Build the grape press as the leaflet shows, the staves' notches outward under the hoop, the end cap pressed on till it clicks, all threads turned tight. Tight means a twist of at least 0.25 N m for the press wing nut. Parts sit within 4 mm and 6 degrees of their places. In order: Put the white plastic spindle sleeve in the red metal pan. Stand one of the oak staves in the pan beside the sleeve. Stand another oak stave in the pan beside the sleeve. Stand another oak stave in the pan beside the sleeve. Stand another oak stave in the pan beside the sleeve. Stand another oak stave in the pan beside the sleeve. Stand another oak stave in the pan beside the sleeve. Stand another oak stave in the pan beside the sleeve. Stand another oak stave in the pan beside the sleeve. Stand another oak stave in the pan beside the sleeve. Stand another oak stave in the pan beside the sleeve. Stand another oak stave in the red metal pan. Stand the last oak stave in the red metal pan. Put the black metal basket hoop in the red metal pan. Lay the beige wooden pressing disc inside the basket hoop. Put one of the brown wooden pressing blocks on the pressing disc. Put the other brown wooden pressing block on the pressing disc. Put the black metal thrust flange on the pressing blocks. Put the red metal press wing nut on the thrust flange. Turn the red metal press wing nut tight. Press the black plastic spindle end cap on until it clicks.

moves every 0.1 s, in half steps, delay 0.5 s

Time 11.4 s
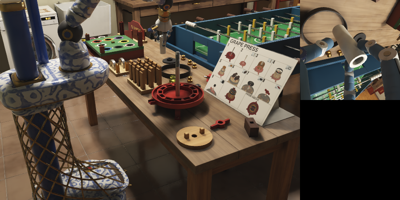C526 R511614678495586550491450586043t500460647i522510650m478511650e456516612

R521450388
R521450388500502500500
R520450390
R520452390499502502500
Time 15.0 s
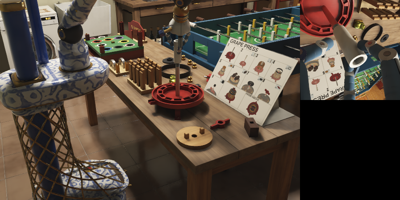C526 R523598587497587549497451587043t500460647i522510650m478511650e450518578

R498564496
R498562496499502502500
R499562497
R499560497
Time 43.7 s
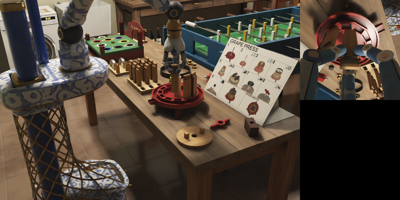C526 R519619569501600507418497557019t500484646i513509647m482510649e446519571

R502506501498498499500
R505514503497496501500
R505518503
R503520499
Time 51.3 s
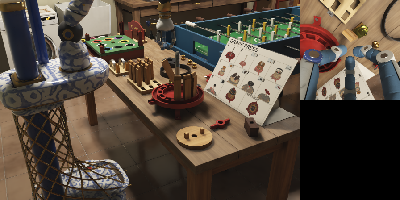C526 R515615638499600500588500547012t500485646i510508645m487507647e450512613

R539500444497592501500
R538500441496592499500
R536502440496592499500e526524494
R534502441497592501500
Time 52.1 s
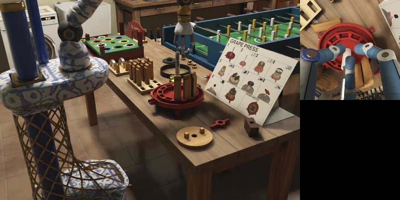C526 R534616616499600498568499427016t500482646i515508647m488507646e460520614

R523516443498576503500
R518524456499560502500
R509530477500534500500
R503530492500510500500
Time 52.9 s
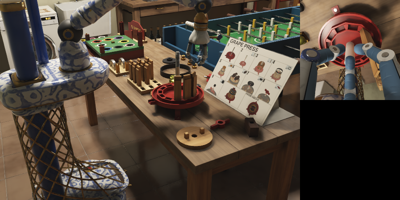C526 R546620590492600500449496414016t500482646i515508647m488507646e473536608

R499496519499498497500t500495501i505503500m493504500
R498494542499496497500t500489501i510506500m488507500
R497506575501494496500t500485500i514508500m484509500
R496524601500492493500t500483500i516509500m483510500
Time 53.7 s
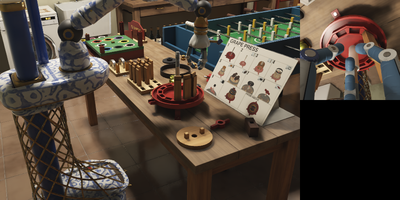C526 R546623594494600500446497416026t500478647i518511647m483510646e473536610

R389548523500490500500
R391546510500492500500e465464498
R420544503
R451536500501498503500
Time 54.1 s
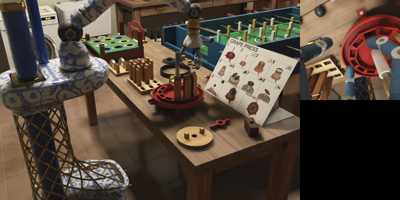C526 R541631616499600500452499412070t500456647i537521647m463521647e469531622

R477522501501498503500
hold
hold
hold
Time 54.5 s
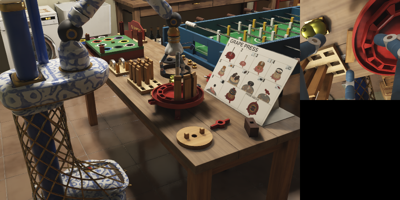C526 R519642623501600500459500409089t500447647i546526647m455526647e460522625

Rt500491499i507504499m493504499
Rt500496501m494504500
Rt500496500i507504499m493504499
Rt500498501i505503500m493504499
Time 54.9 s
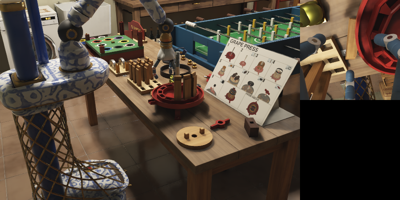C526 R512647623500600500461500408089t500447647i546526647m454526647e459521625

Rt500496500m493504499
Ri503502500m493504498
Rt500497500i503502500m493504498
Rt500497500m493504498
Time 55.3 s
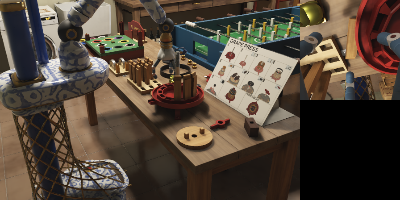C526 R512647623500600500461500408101t500442647i551529646m449530646e459521625

Ri502501500m493504498
Rt500498500i502501500m493504497
Rt500498500i502501500m493504497
Ri502501500m495503498
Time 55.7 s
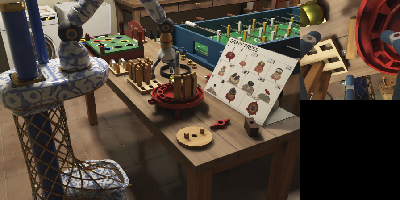C526 R512647623500600500461500408112t500438647i555532646m442534645e459521625

R498498499500498500500t500496500i504502500m495503499
R498490496499482504500t500496500i504502500m496502500
R497480493499462509500t500496500i504502500m496502500
R495486489496440512500t500496500i504502500m496502500
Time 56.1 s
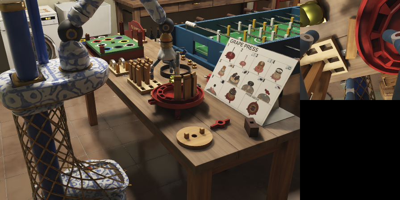C526 R512647623500600500461500408122t500435647i558533646m434539642e459521625

R495498487493424514500t500495500i504502500m496502499
R494504484489416516500t500495500i504503500m495503499
R491506484487412515500t500494499i504503499m495503498
R491508484485414511500t500493498i504503499m495503498
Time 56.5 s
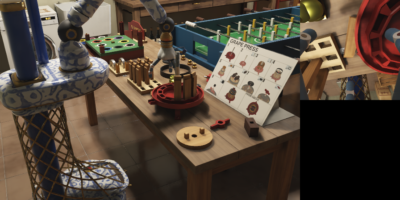C526 R512645623498600500470499405133t500431647i562535647m428542641e459521624

R490508486482414509500t500492498i504503499m495503498
R490510486479414505500t500493498i504502499
R490514486481418504500t500493498i504502499m496502498e490496522
R492522487484436501500i504502499m496502498
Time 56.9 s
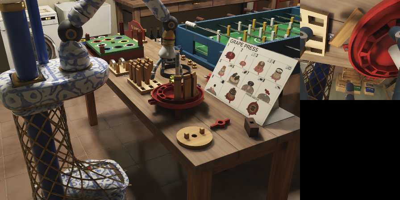C526 R511645619489599489527492404142t500425647i567538646m422545640e461522623

R494526491490458500500i504502499m496502498
R497516498496478499500m496502498
R498506499m496502498
R498500499498500499500m497502498
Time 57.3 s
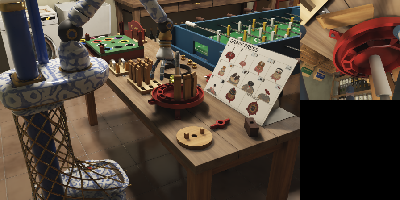C526 R509647616497596471581485443142t500416645i571541645m416548638e460523627

hold
R500500500
R501502498
R502514501498500499500
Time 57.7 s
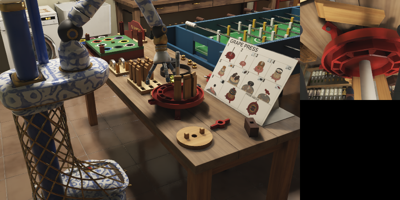C526 R508651614506594465593483469142t500412644i576544644m411551635e460524631

R502526504496500499500
R504530505496502499500
R503530502
R499526497498502499500
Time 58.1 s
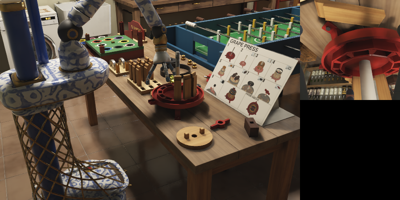C526 R508651614506593464593482468142t500412644i576544644m409553633e460524632

R499520497498504499500
R499518497500506500500
R499516497500506500500
R498516496500506500500
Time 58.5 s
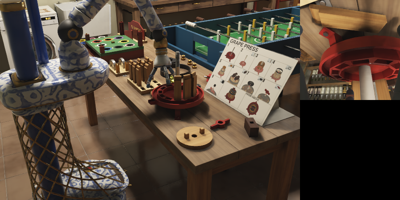C526 R509656615506592462593481468142t500412644i576544644m409553633e462528635

R498514496500506500500
R499514494500506500500
R498514496500506500500
hold
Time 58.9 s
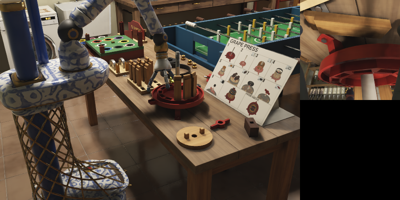C526 R509661614505592461592481465142t500412644i576544644m409553633e465532637

hold
hold
Rt500499499i496498501
hold
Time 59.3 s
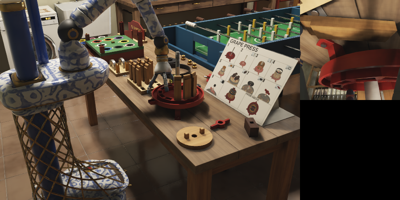C526 R508664613503592461590481461142t500412644i576544644m409553633e466534637

Ri496498501
Ri496497501
Rt500501500i495497501
hold
Ri495497501
Ri495497500
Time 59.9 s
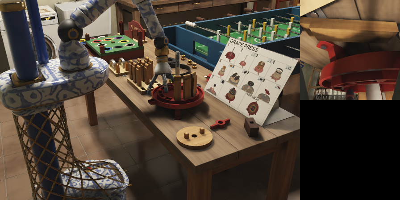C526 R508665613503592461590481460142t500411643i572542645m409553633e467535638

Rt500498499i495496501
Rt500497498i494496501
Rt500496497i493494501
R500500500i493494501
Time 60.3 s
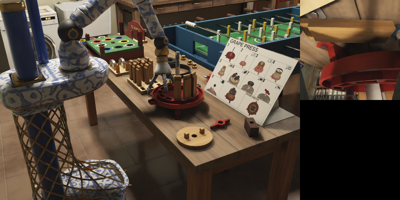C526 R508665613503592461590481460142t500412643i568539646m409553633e467535638

Ri495494501
R500494500500498500500i500497501
R501490503500496500500
R500488507500490500500i506505499
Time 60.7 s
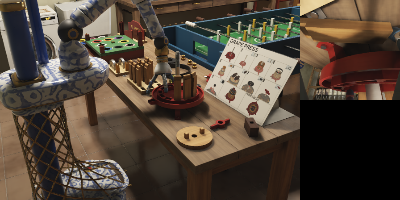C526 R508665613502592461590481460142t500409641i563537646m409553633e467535638

R498488511500484500500i504505499
R495490511500480500500i503504499
R495492511500478500500
R496488509500480500500
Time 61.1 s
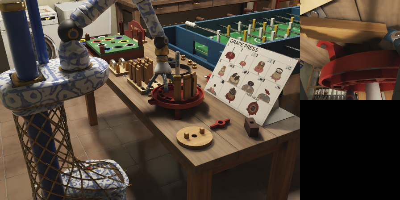C526 R508664613503592461590481461142t500406639i559532647m409553633e467535637

R494484508500484500500
R494476505500488500500
R496470502500494500500
R497464501500498500500
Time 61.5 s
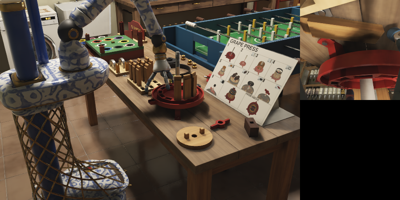C526 R508662615508592462594481473142t500407639i563537647m409553633e464532639

R500460500
R500460500
R498464499
R500478500
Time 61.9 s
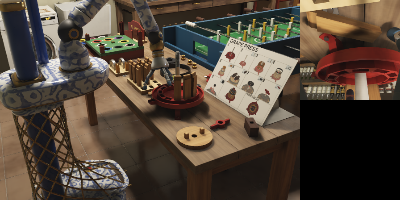C526 R507658617512592463597481483142t500407639i563537646m409553633e461528639

hold
hold
hold
Rt500503503i501501501
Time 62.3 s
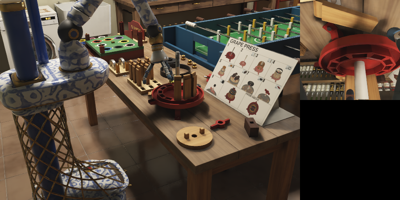C526 R506649617512592463597480484142t500407639i563537646m409553633e456522636

Rt500514508i507504499
Rt500513507i507504498
Rt500508504i508504497
Rt500502501i507504497
hold
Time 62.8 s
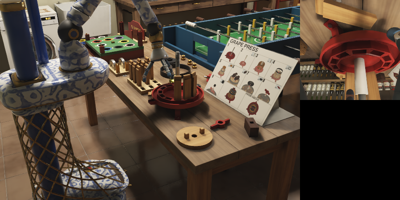C526 R507648617512592463597481484142t500407639i563537646m409553633e455521635

Ri504502499
Ri503502499
Ri503502499
Ri504502498
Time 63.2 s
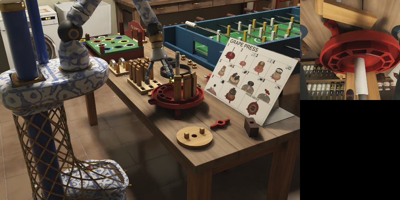C526 R507648617512592463597481484142t500419646i571541645m409553633e455521635

Ri503502499
hold
R499502497
R497516493498506499500
R492530490497512501500
R491538489494516501500
R490540486496516499500
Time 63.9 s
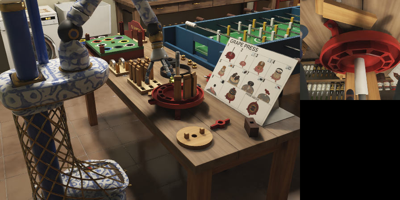C526 R507648617512592463597481484142t500419646i580546641m409553633e455521635

R494538491498512499500e522530510
R496536495498506499500e520526506
R497532498e516524509
R498526499500500500500e512522511
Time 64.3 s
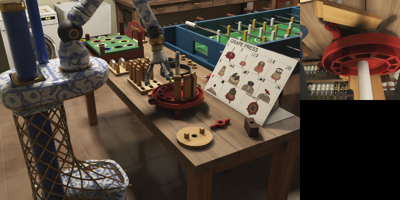C526 R505652615510591461596480478142t500419646i580547642m409553633e457523637

R500520500
R503518499500502500500
R508510498498504499500
R512502496496508499500
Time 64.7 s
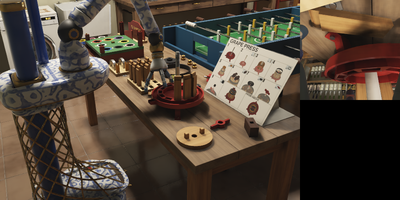C526 R504661613507591458594479472142t500419646i580547642m409553633e462530640

R515498496496508499500
R515500496496508499500
R515498496496510499500
R516498494496510499500
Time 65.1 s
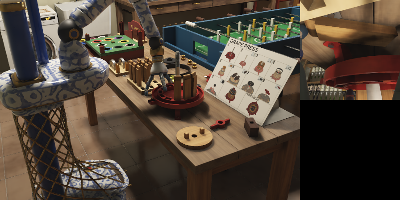C526 R504665613507590458593479471142t500419646i580547642m409553633e464534642

R516500494496508499500
R515498496496508499500
hold
R503500499
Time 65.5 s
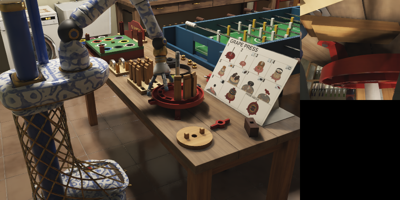C526 R507665612504589454591478465142t500418646i580547642m409553633e466537642

hold
hold
Ri493495504
Ri490494505
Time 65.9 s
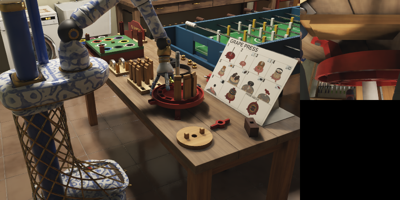C526 R511664611501587452589477460142t500419646i580547642m409553633e468539642

hold
Ri489494504
Ri487491505
Ri487490505
Ri488489505
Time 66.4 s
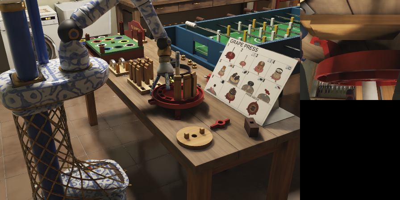C526 R511664611501587452589477460142t500419646i577545643m409553633e468539642

Ri489488504
Ri489487504
R498500499500502500500
Rt500505502i491488504
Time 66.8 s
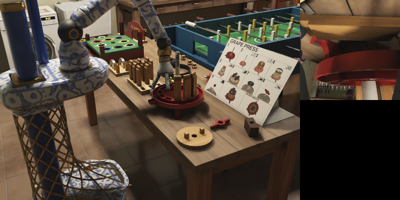C526 R511664611502588452589476460142t500417646i570542646m409553633e467539642

Rt500506502
hold
R499496502500498500500
R501492506500494500500
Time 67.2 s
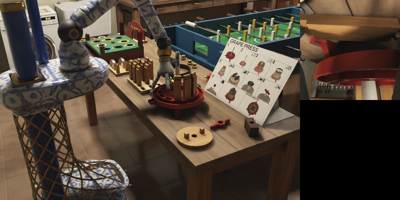C526 R511664611502588452589476461142t500415645i568540647m409553633e467539642

R502490511500492500500
R503490514500490500500
R503492514500488500500
R503494514500486500500i494492502
R503494514500486500500t500502501i495492502
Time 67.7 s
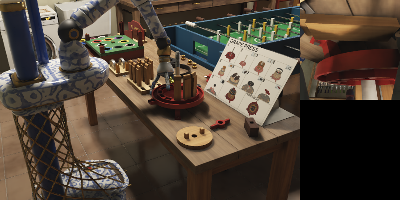C526 R511664612503587451589476462142t500414644i568539647m409553633e467539642

R503494514500486500500i495492501
R503488514500486500500t501501500i494493501
R501482513500488500500t501501500i494493501
R500474510501492498500t500501500i493492501
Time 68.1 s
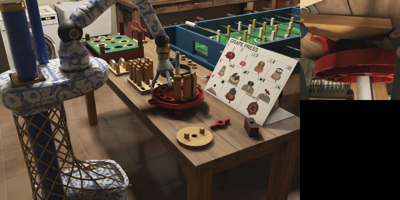C526 R512662614506587452592476469142t500418646i562533650m409553633e465537643

R501466506
R499460504
R501458503
R501458503
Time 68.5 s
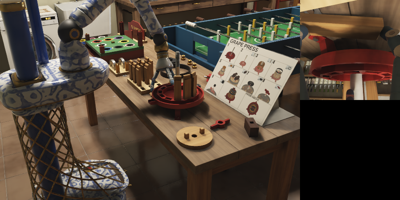C526 R512659618512587453595477480142t500420646i556525651m409553633e462534645

R499462502
R499478502
hold
hold
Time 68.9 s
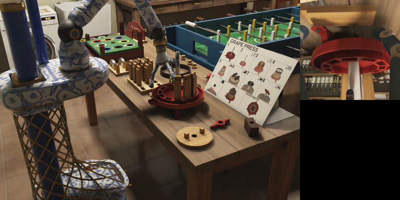C526 R512652619513588454595476482142t500420646i552520652m409553633e459530644

hold
Rt500501499i499510498
Rt500510503i491505499
Rt500520506i491503500
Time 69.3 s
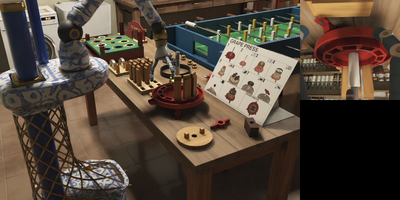C526 R512646619513588453595476482142t500420646i552520652m409553633e456525641

Rt500520505i491497499
Rt500514503i493497499
Rt500507501
Rt500505500i495498499
Rt500504499i496498498
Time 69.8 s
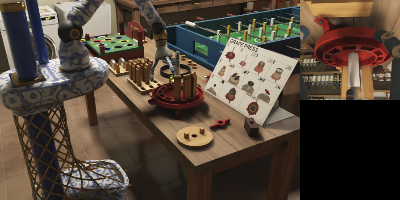C526 R512646619513587453595476482142t500423647i549525651m409553633e456525641

Rt500504499i496498498
Rt500505499i496498498
Rt500506499i497498498
Rt500506499
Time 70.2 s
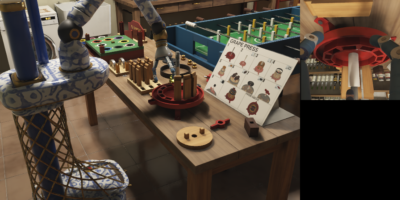C526 R512646619513587453595476482122t500443652i540523650m409553633e456525641

R500496500500498500500t500505498
R498478499503494502500t500505498
R498460499509486504500t500505498
R496464499523472509500t500506498
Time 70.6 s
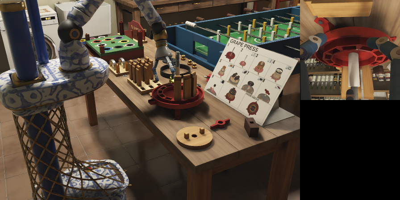C526 R512646619513587453595476482115t500448651i535520648m409553633e456525641

R493478500531458514500t500506498
R494488498535450519500
R496496499536448522500t500502499
R497500498533450525500
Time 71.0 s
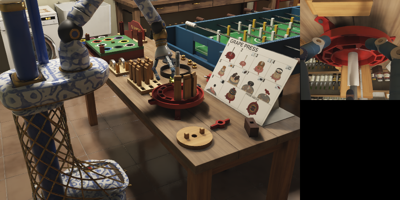C526 R512644619513588454596477483108t500456649i532519646m409553633e455523640

R497500501531448529500t500499500
R496500502527448531500e532530411
R496502502525450534500
R499502502521450536500
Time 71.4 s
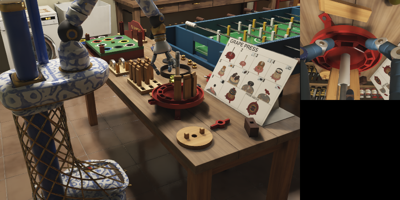C526 R511639620513596477599488508104t500462647i532519646m409553633e452515623

R498502503517450539500
R497504505514450539500
R497504505509450540500
R495504507505448542500
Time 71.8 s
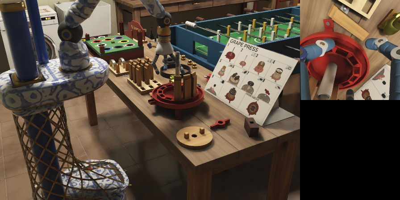C526 R509639621496600501590503544104t500462646i532519646m409553633e457518603

R497506508502448540500
R497512508496450538500
R495520507493456534500
R497534505495474521500
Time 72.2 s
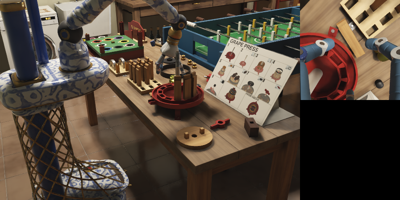C526 R508639621467594506564518575104t500462646i532519646m409553633e468530595

R497544501497490508500
R498544499
R499540502
R498530499
